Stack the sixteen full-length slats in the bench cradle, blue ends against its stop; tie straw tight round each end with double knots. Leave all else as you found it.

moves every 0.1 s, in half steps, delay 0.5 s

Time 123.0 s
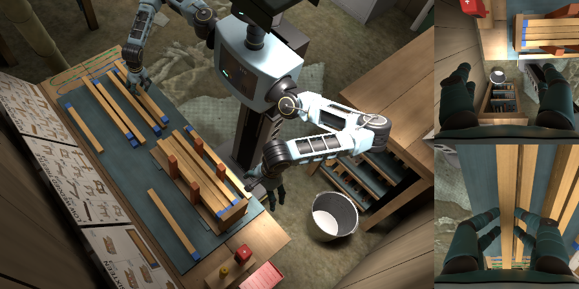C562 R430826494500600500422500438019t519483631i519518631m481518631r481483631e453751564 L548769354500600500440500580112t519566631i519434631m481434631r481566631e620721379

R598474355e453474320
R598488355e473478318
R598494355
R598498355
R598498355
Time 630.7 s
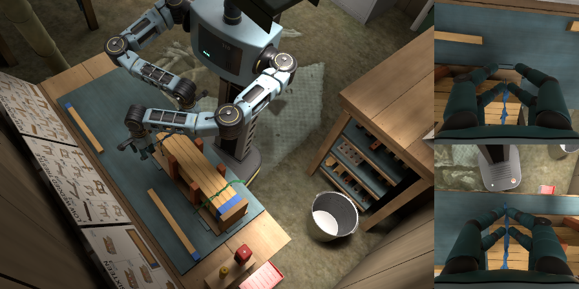C562 R490813447513599511566500425001t519491632i519508630m481509628r481492628e421759486 L443812408496600497432500573026t518521631i519479631m481492627r481508627e521748403

hold
hold
R504500504 L500500500
L498500498
R507500505
L498498498
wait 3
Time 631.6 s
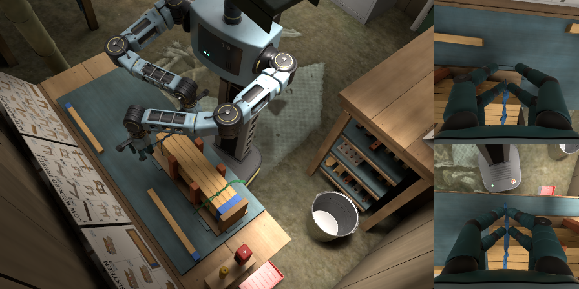C562 R491813448513599511566500425001t519491632i519508630m481509628r481492628e422760486 L442812407496600497432500573026t518521631i519479631m481492627r481508627e520748404

hold
R504498504
L500498500
R507498505 L500498498
hold
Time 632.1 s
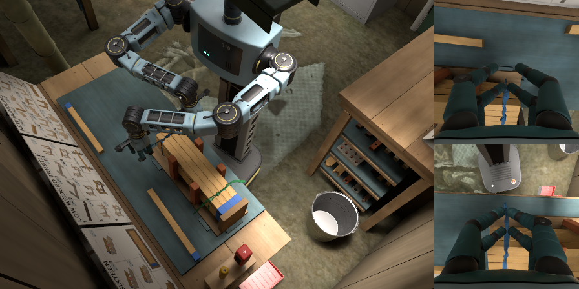C562 R491813448513599511566500425001t519491632i519508630m481509628r481492628e422760486 L441812407496600497432500573026t518521631i519479631m481492627r481508628e519748404

L500498498
R504500504
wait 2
R504500504 L500500500
hold
R507500505 L498498498
L498498498
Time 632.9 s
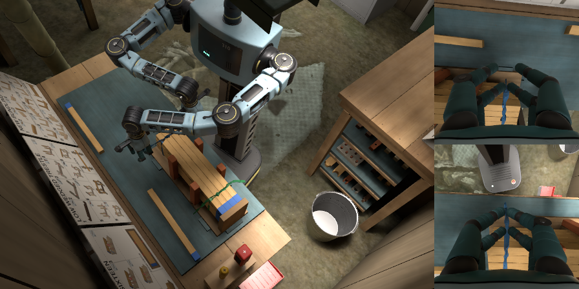C562 R492813448513599511566500425001t519491632i519508630m481509628r481492628e422760485 L441812406496600497432500573026t518521631i519479631m481492627r481508627e519748405

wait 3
R504500504
R507500505 L500498498
L498498498
R507500505
R507500505
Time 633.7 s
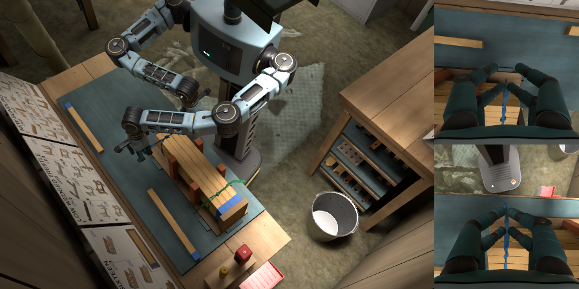C562 R492813449513599511566500425001t519491632i519508630m481509628r481492628e422760485 L440812406496600497432500573026t518521631i519479631m481492627r481508627e519748405

hold
L500498498
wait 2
Rt500487499i500515501m500514503r500485503 Lm500485504r500515504
Rt500485499i500518502m500516504r500483504 Lm500482504r500518504
Rt500484499i500520502m500518504r500481504 Lm500480505r500520505
Rt500495500i500507501m500507502r500492502 Lm500493502r500508502
Rt500501500i500499500m500500499r500499500 Lm500501500r500499500
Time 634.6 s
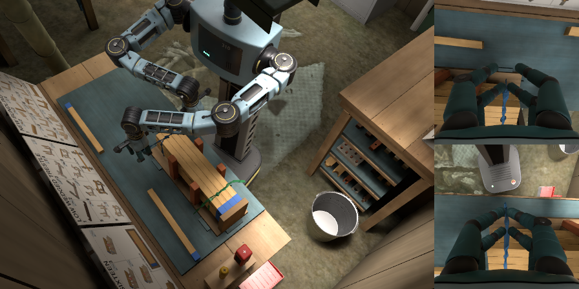C562 R492813449513599511566500425001t519491632i519508630m481509628r481492628e422760485 L440812406496600497432500573026t518521631i519479631m481491627r481508627e518748405

Rm500497500r500503500
Rt500502500m500497499
R502498502 L502498502
R502490502m500499500 L502490502
R502478502 L504480504
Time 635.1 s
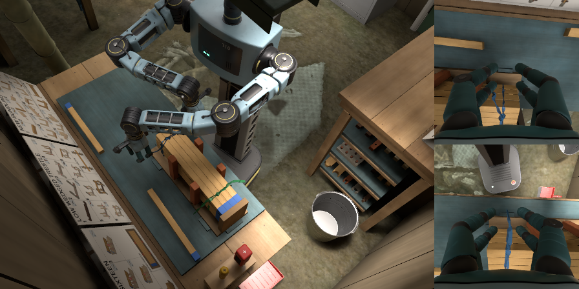C562 R493813449513599511566500425033t519476631i519525631m481524632r481475632e422760485 L440812406496600497432500573026t518521631i519479631m481475632r481525632e518748406

R502462502 L506464503
R502450502 L506452503
R502442502 L509442505
R500440502 L511436505
R491440509500506502500 L522428500500498502500
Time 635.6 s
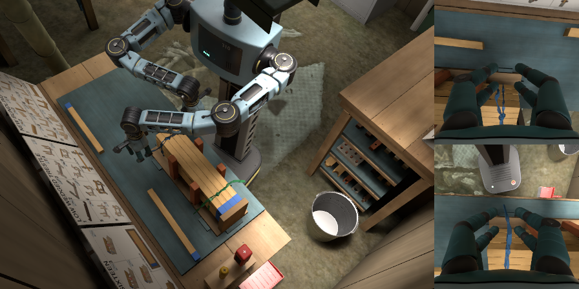C562 R493812449513599511566500425027t519478631i519521631m481521631r481478632e422760485 L440811406496600497432500573026t518521631i519479631m481478631r481522631e518748406

R482442518498514504500e481466514 L537424492503496506500
R463442536497528508500 L562416480503490510500
R447440548497540510500 L585410467505486514500
R432440561495550515500 L606406457506482517500
R423442568496554517500 L620404451508480519500
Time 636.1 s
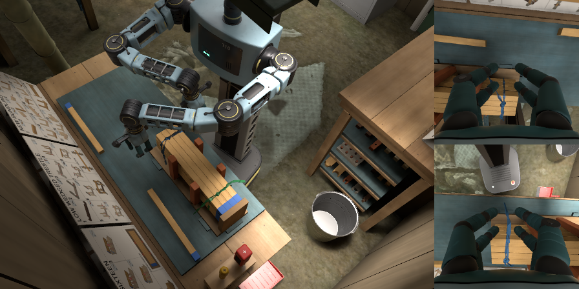C562 R493802449513599511566499425027t519478631i519521631m481521631r481478632e422756484 L441801406496600497432500573026t518521631i519479631m481478631r481522631e519743404

R421448568494556517500 L622410451508480519500
R424456564496554517500 L614420454508482517500
R437466553495544513500 L593438462507486513500
R452476541497532510500 L567454471505490510500
R470486525499520506500 L540472482505494506500
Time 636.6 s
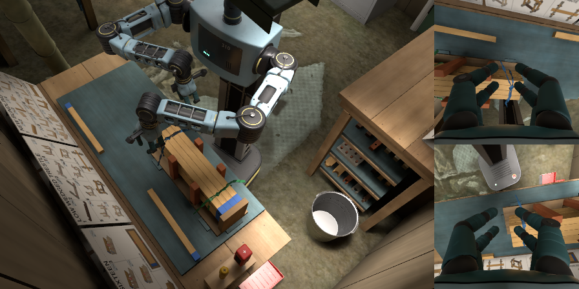C562 R481789459508600504544500410027t519478631i519521631m481521631r481478632e413747495 L457782400485599499426490567026t518521631i519479631m481478631r481522631e541735391

L521486492502496502500
R494498505502504502500
hold
hold
R502498504
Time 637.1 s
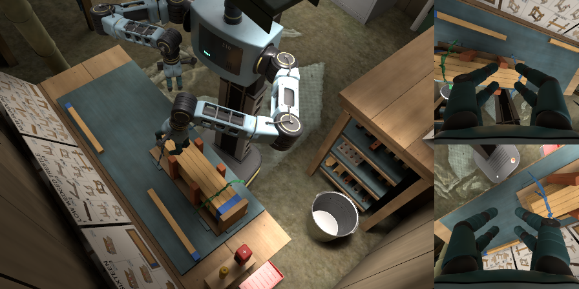C562 R470782468501600499518499402027t519478631i519521631m481521631r481478632e407743509 L473770392475597500422480559026t518521631i519479631m481478631r481522631e560734386

hold
hold
L500500502
R500500502 L498500502
hold
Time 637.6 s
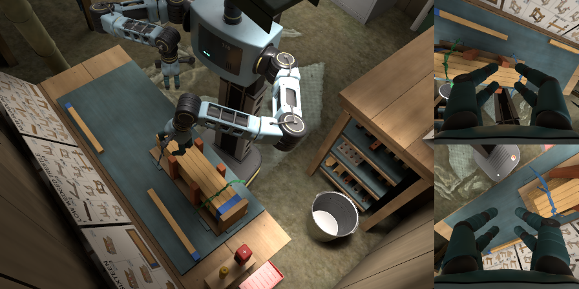C562 R469782469500600500515500401027t519478631i519521631m481521631r481478632e407743511 L475769391475597501421479558026t518521631i519479631m481478631r481522631e563734386

hold
hold
hold
hold
hold
hold
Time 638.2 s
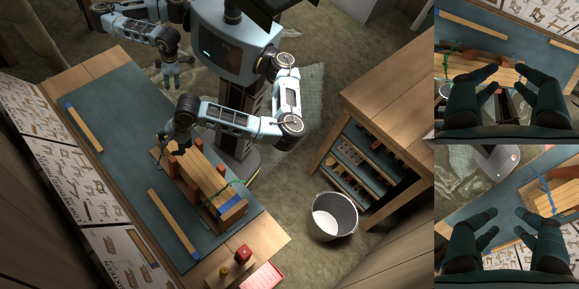C562 R468782469500600500515500401027t519478631i519521631m481521631r481478632e407743511 L474769392475597501421479558026t518521631i519479631m481478631r481522631e563734386

hold
hold
hold
hold
hold
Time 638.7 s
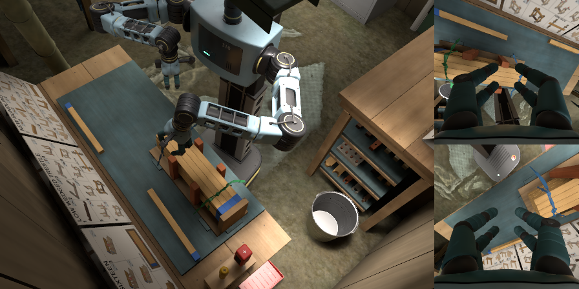C562 R468782469500600500515500401027t519478631i519521631m481521631r481478632e407743511 L474769392475597501421479558026t518521631i519479631m481478631r481522631e563734386

hold
hold
hold
hold
hold
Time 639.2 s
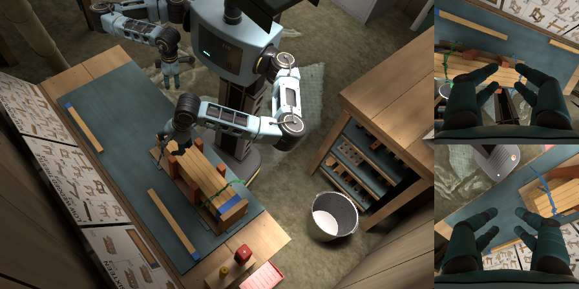C562 R468782469500600500515500401027t519478631i519521631m481521631r481478632e407743511 L474769392475597501421479558026t518521631i519479631m481478631r481522631e563734386

done
